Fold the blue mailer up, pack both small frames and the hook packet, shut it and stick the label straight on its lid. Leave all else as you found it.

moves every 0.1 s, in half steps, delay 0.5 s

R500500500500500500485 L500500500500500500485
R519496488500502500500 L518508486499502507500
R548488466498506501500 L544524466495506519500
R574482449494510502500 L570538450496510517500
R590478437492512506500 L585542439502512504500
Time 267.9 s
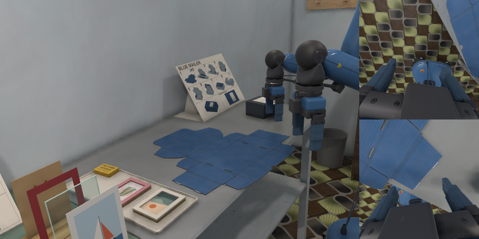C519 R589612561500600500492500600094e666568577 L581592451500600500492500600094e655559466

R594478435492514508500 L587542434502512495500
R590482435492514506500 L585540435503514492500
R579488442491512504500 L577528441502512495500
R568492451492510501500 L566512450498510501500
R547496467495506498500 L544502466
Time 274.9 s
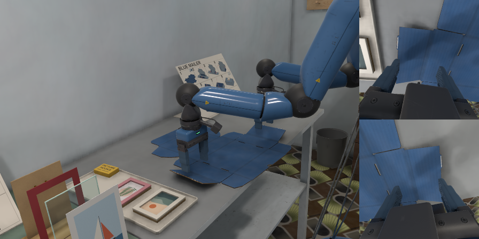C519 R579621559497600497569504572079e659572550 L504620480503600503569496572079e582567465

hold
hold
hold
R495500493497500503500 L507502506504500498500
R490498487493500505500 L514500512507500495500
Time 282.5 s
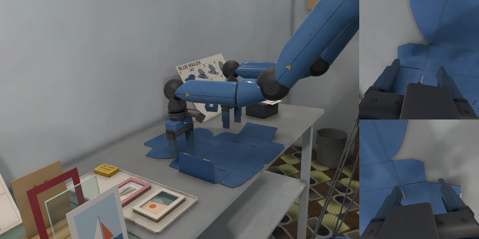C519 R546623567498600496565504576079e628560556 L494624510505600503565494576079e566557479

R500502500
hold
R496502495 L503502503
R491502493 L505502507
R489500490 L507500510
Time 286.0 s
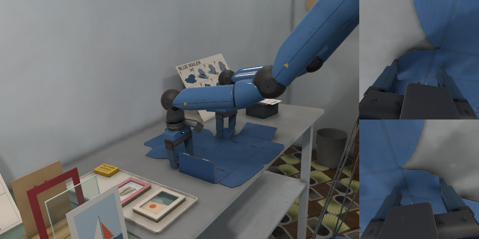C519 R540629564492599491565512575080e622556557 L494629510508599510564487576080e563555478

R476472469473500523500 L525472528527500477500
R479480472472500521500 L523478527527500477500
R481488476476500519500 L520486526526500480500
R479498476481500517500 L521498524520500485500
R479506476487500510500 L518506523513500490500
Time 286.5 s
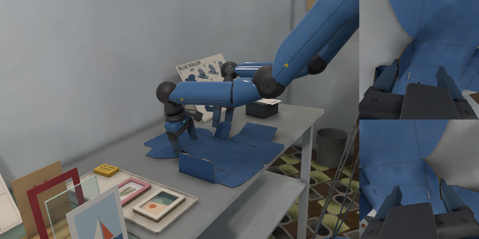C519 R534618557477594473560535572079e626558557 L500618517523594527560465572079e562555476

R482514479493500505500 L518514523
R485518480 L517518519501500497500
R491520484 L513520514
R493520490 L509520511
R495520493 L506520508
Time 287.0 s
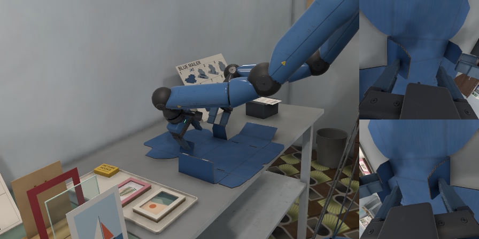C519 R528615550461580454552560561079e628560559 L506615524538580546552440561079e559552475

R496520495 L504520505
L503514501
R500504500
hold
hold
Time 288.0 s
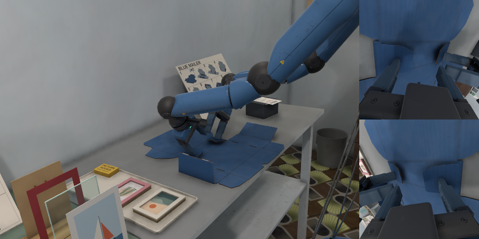C519 R524622546460579453551561560079e624557558 L510622529540579547551438560079e559552477

R531456537517504484500 L475460456474494520500
R536448537513510479500 L481454447467484521500
R525462513499530477500 L515470448469462513500
R509482485485550476500 L550492454475440507500
R499496468478558475500 L571506458479430502500
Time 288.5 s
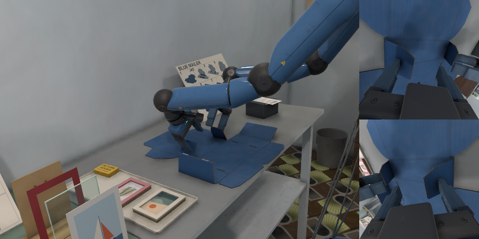C519 R528616550463582456553557563079e627559558 L506616524537582543553443563079e559553476

R495500463477558477500 L575508461480430500500
R492504462475560478500 L575512461480430498500
R492506462475560478500 L575512461482428499500
R490510461475558478500 L577510460482428499500
R485514456475558478500 L579512461482430499500
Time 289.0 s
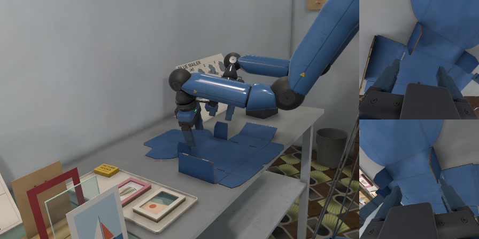C519 R533607553471589464579544543079e629560558 L509609511514595527531470590079e574563472

R474528450473558479500 L585522465482432499500
R464546442472556480500 L589536470487434499500
R457560440472552481500 L587558484493446499500
R457568445476544484500 L578574499497462499500
R472566464485528491500 L548574505499480498500
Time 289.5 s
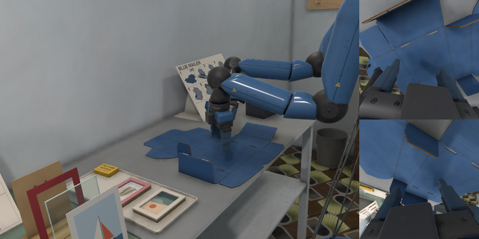C519 R531609542468586461595527483079e629560554 L530611500499599513465487593079e601572464

R487556486494512496500 L519564505501492497500
R495544498 L505536502
R498530501 L503512501
R502504499499500498500 L502498499500500500500
hold
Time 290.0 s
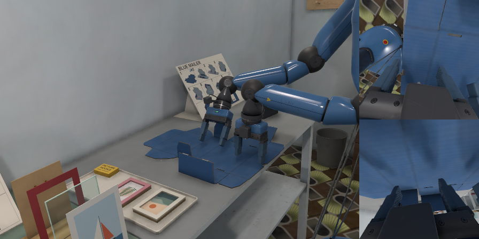C519 R520624527464582456578501438079e620555550 L553626495496600503425495566079e623573454

L500498500
hold
hold
hold
R502506499
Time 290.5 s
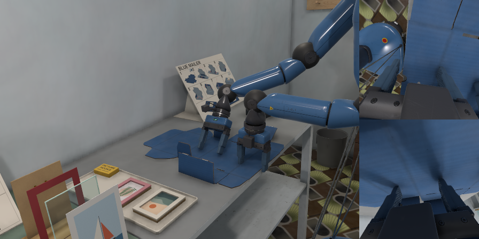C519 R519630526463582456576499435079e615550550 L554632495496600503424495564079e625572452

R502512499
R502518499
R502522499
hold
hold
R504524498 L488502503
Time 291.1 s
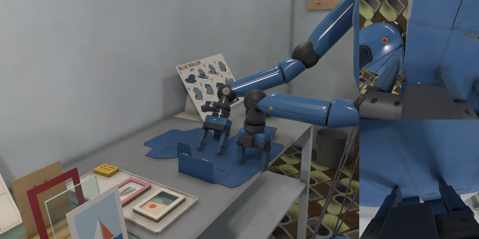C519 R519630526463582456576499435079e614550550 L554632495496600503424495565079e625572453

L485500506
L481500511
L480502513
L486502508
L488498507
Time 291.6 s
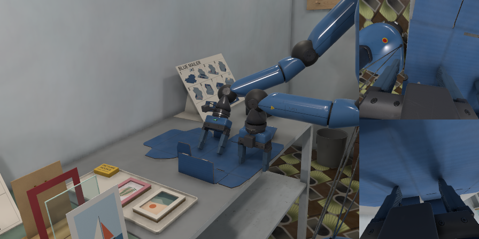C519 R519630526463581456576500435079e613549550 L555632495496600503424495565079e625572453

R504524498 L488492507
L488484507
L487476510
L483472512
L484474509
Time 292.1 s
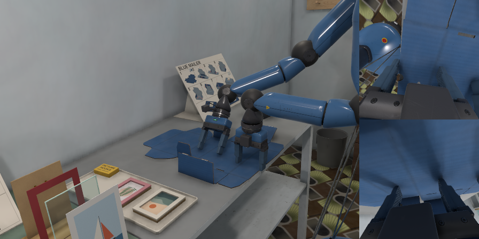C519 R519630526462581456576500435079e613549550 L552632496497600503424496565080e622573454

L484476509
L483476512
L486480508
L507488491
L526500476
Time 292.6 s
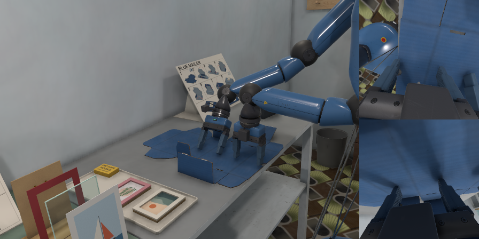C519 R519630526462581456576500435079e613548550 L550627498496600503424495565079e620573455

L528538475
L516570482
L507554491
hold
hold
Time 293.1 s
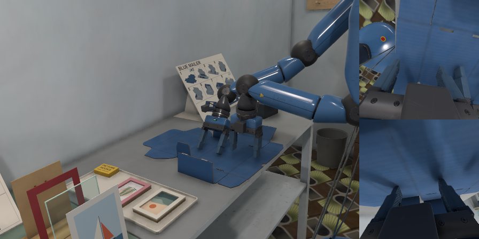C519 R519630526462581456576500435079e613549550 L549621499496600503424495565079e619573456

hold
hold
hold
L494504501
L490504502
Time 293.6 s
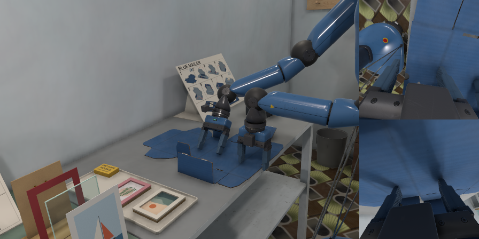C519 R519630526462581456576500435079e613549550 L554630495496600503424495564079e625572453

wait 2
L494504502
L491508504
L489512505
L487510506
L488504507
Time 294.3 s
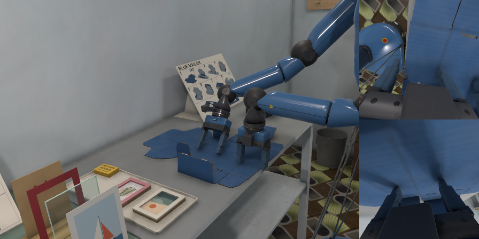C519 R519630526462581456576500435079e613549550 L554631495496600503424495565079e624572453

L485500511
L481502512
L481500512
hold
L487492510
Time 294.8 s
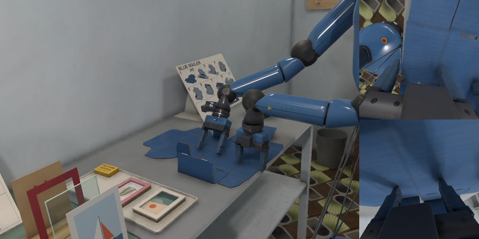C519 R519630526462581456576500435079e613549550 L552632496496600503424495565079e623573454

L487484510
L485476511
L481472512
L479470516
L476472519
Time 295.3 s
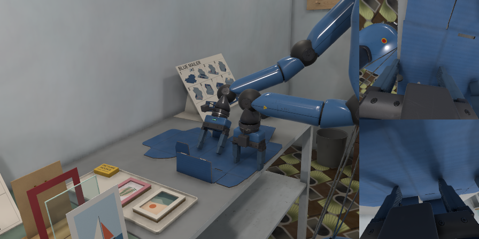C519 R519630526462581456576500435079e612548550 L550632497497600502424497565080e620573455

L476474519
L486480508
L509484490
L529498472
L531538471
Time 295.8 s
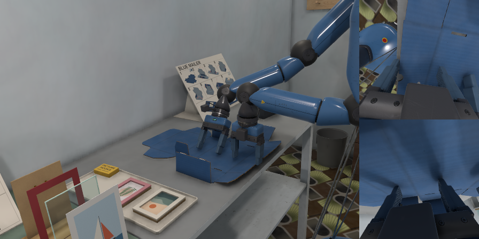C519 R518630527462581456576500435078e612548550 L549626498497600502424497565080e618573456

L520570481
L507552491
L499518498
hold
hold
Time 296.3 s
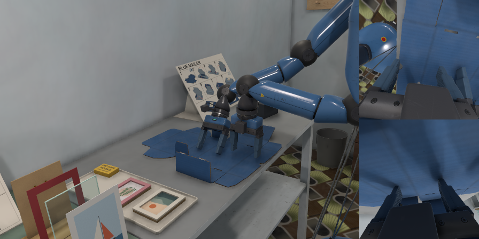C519 R518630527462581456576500435078e612548550 L550621498496600503424495565079e620573456

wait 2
L489508505500502500500
L482514510
L484510509
L486502508
L481500512
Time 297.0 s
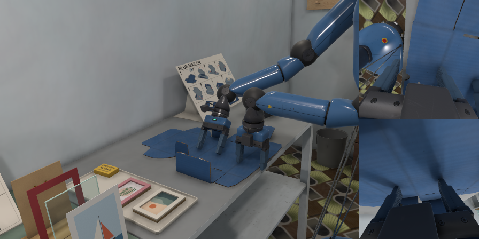C519 R518630527462581456576500435078e612548550 L553631495496600503424495565079e624572453

L479500516
L480500513
L481498512
L485492511
L483482512
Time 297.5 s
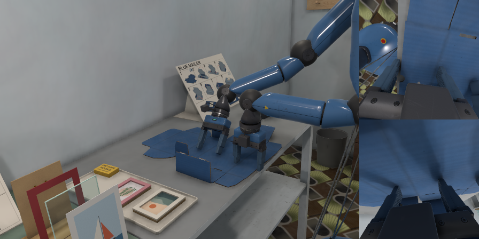C519 R518630527462581456576500435078e612548550 L550632497496600503424495565079e621573455

R496502502500500500500 L496502502500500500500
hold
hold
hold
hold
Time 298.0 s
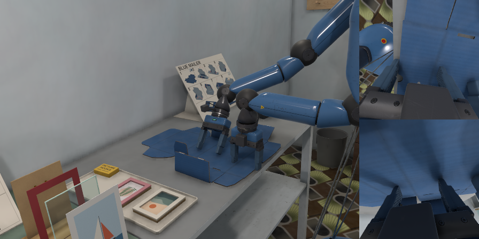C519 R518630527462581456576500435079e612548550 L549632498498600502424497565081e618573456

R501504497
R502508499 L503498497503500501500
R502514499 L504498494503502503500
R502522499 L504498494
R502526499 L500500496
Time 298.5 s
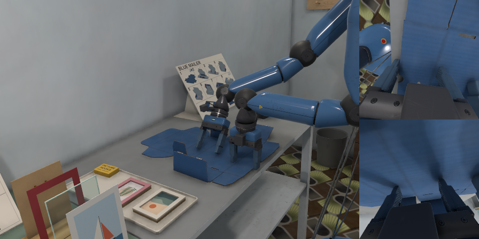C519 R518630527462581456576500435079e612548550 L548632498498600502424497565079e618573456

R502528499
L494504501
hold
hold
hold
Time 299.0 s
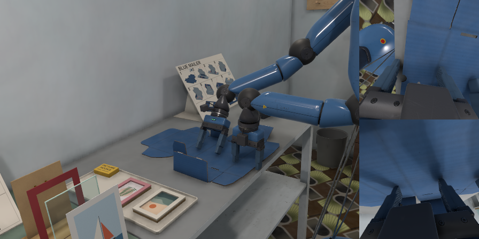C519 R518630527462581455576500435079e610546551 L550631497496600504425495566079e620573455

hold
L492504501
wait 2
L488510503
L485514506
L481510511
L480506513
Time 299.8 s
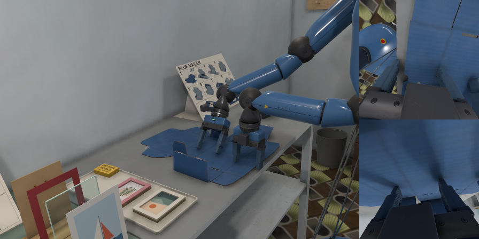C519 R518630527462581455576500435079e609545551 L550631497496600503425495566079e621573455

L482506510
L487504506
L487496506
L486486508
L484478509
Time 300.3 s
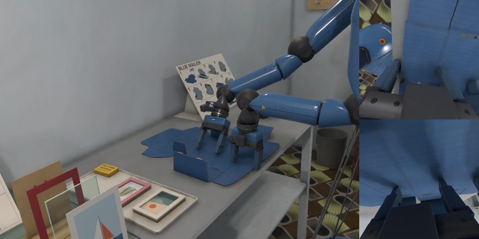C519 R518630527462581455576500435079e609545551 L548632498496600503425495566079e619573456

L483474512
L480472515
L477472517
L475474517
L479478516
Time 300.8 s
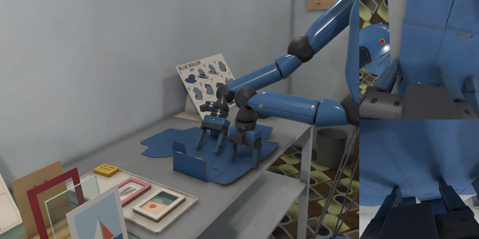C519 R517630527462581455576500435079e609545551 L547630499497600503425496566080e617573457

L497484499
L518500481
L525538476
L518570481
L507554491
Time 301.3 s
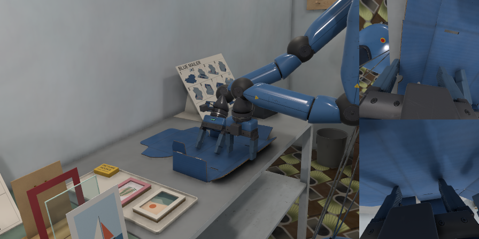C519 R517630527462581455576500435079e609545551 L545623501497600502425496566080e614573459

L497520497
hold
hold
hold
hold
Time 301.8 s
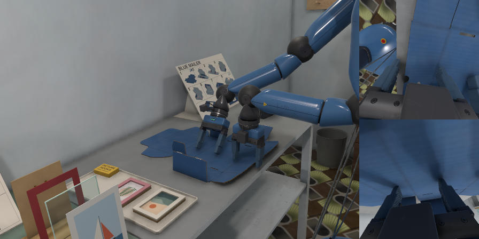C519 R517630527462581455576500435079e609545551 L550630497496600503425495566079e620573455

L496504500
hold
L496502502
hold
L496504500
hold
L489504505501500502500
L479504511504500505500
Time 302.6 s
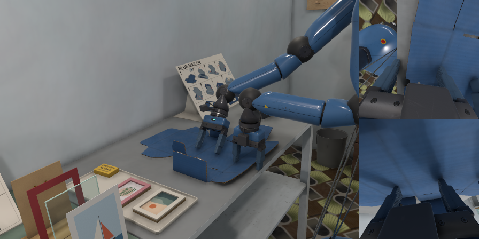C519 R517630527462581455576500435079e609545551 L550631496496600503425495566079e621573455

L476496515508500508500
L481480512510500509500
L481468512512500512500
L476462515513500516500
L468462522517500519500
L460464528518500521500
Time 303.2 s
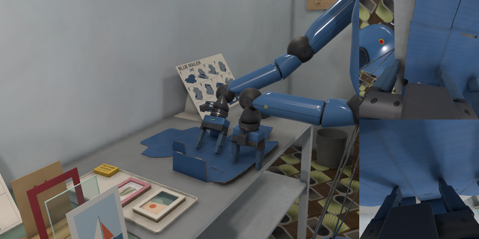C519 R517630527462581455576500435079e609545551 L549631498494600505425492566079e621573455

L454468535519500524500
L452474536523500527500
L459482531524500526500
L464488527524500526500
L465496526521500524500
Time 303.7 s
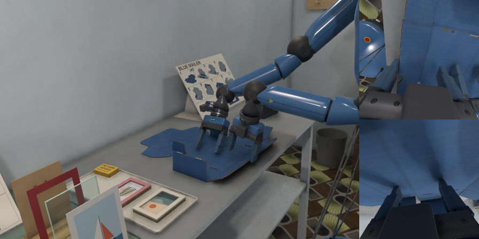C519 R517630527462581455576500435079e609545551 L545622501482597516427476564081e624572453

L467506525514500518500
L468516522509500511500
L468522522
L474524520
L480526515
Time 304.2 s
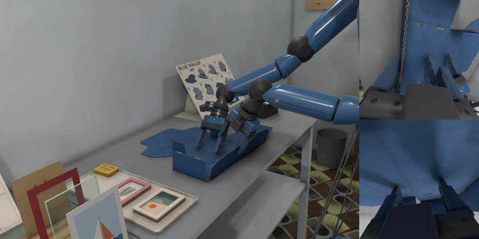C519 R517630527462581455576500435079e609545551 L536615508461585535436448556080e629572451

L486522508
L491516504
hold
L493514503
hold
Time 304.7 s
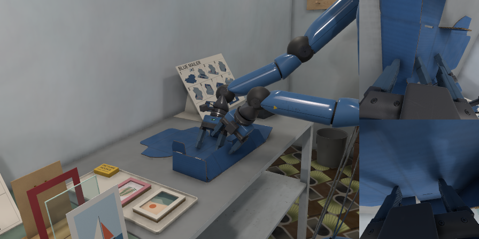C519 R517630527462581455576500435079e609545551 L530617514454579540441439552079e627572452

hold
hold
hold
R507528497503500497471 L496512500500500500471
R507524497 L502500495499500498500
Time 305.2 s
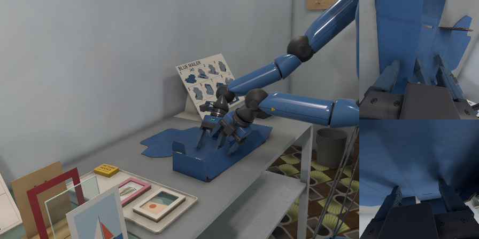C519 R517630527461581455576500435079e609545551 L529619515454579540441438552079e626572453

R507522497 L512490486498500494500
R507520497 L518482481491500489500
R507516497 L520478481486500482500
R506514498 L524484474482500477500
R504508498 L530488469479500476500
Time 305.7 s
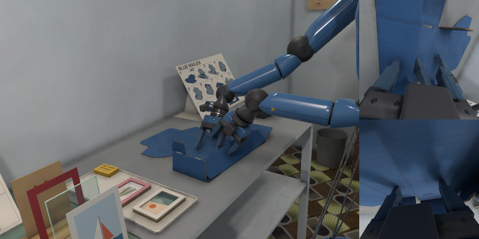C519 R517630527462581455576500435079e609545551 L529619514453579540441438552079e626572452

R503480503501500497500 L530482469483500481500
R505448511505502496500 L525474472487500486500
R527440517511502491500 L510478463485498491500
R563454521519502483500 L493486453485498496500
R584464523523502482500 L480492448485496500500
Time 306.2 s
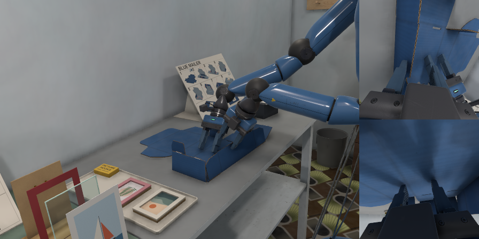C519 R517630527462581456576500435050e611547550 L535614509464588532434452558050e626572452

R601468526525500478500 L468500440485496505500
R614470527530500474500 L460506432483496507500
R620474525539502474500 L455508430484494509500
R623480519547504478500 L456510434484494509500
R625490511555506481500 L458520444486496508500
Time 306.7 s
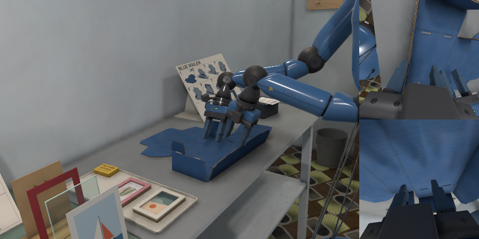C519 R524619531468588463575500434050e622556550 L539609499474595519429468563050e624573454

R618502506558508484500 L464532457488496507500
R596524506553506486500 L473542477
R569544509542504491500 L483544496496498502500
R531556511524502494500 L489540505
R502552510 L494532507
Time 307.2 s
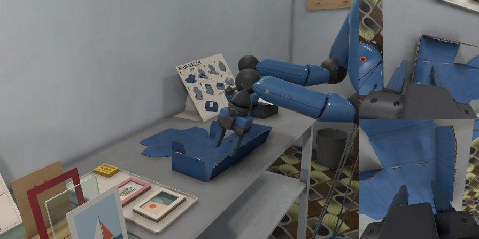C519 R555611537487599495574506433050e641567545 L528610481467594504428473564050e621573457

R493530505 L498518505
R498510501500500500500 L499506503
hold
hold
hold
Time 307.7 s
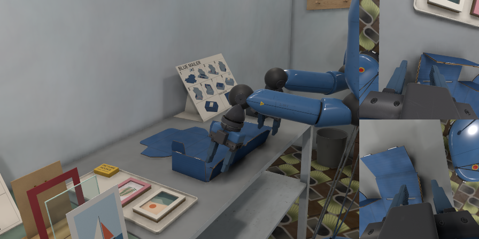C519 R577619539498593535572526436050e654571541 L521620476465593497427474564050e619573458

hold
L502498499
L506498499
hold
L502498499
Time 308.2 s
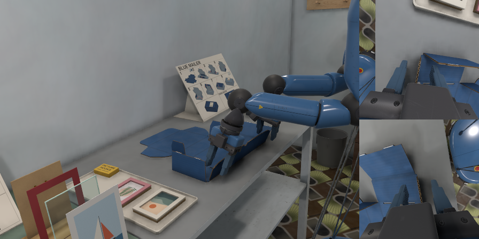C519 R576623539499593536572526436050e654570541 L521623476464593497427474564050e619573458

hold
hold
R500500500500500500460 L500500500500500500460
R500500500500500500460 L500500500500500500460
R500498500500500500460 L500500500500500500460
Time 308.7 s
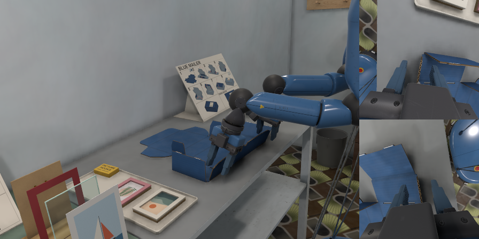C519 R576623539499593536572526436050e654570541 L521623476464593497427474564050e619573457

L500500500500500500460
R500500500500500500460 L500500500500500500472
R500500500500500500470
hold
hold
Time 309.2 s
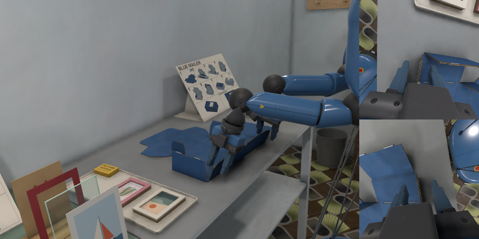C519 R576623539499593536572526436050e654570541 L521622476464593497427474564035e619573457

hold
hold
R500500500 L500500500498502501500
R491498508497486493500 L491498508492514497500
R480496515495470485500 L482496519486530493500
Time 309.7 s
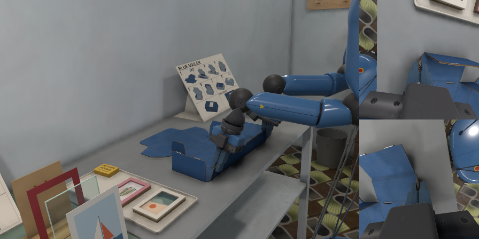C519 R576623539499593536572526436006e654570541 L521622476464593497427474564006e619573457

R471496519497452482500 L479496527482548495500
R466498517499436483500 L479498531483564496500
R462500512499426483500 L483500536483574496500
R460502509500420485500 L486502539486580497500
R457502501501418487500 L494504542488582498500
R458504494502414490500 L501504543490586498500
